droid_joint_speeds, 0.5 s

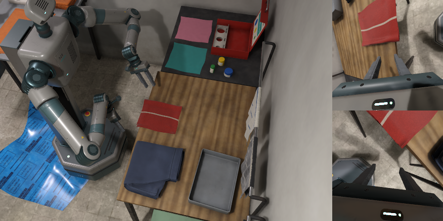R joints 58 35 -102 136 34 -92 69, 401 -121 805, 29 2 -96, 55 -82 15, 89. L joints 47 48 -73 135 31 -80 -12, 519 160 880, 49 -20 -85, -87 -1 -50, 49. Torso joints 763. Base. Camera 931 -981 2436, -14 52 -84, 97 23 -2

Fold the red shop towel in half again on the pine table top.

[0.02, -0.11, -0.33, -0.03, -0.53, -0.14, -0.29, 0.40, -0.32, -0.04, -0.15, 0.09, -0.76, 0.02, 0.11, 0.59, 0.000, 0.000, 0.000, 0.000]
